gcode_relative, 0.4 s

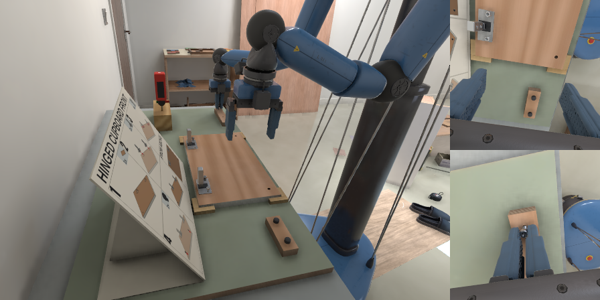R 360 -497 62, 0 0 -100, -99 14 0, 10. L 516 112 220, 2 -4 -100, -99 16 -3, 94. Base. Camera 790 597 483, -35 -80 -49, -93 37 4

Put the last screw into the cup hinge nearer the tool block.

T1 G91 G1 X22.1 Y37.7 Z30.9 A-0.6 B-0.7 C0.8 S0.0
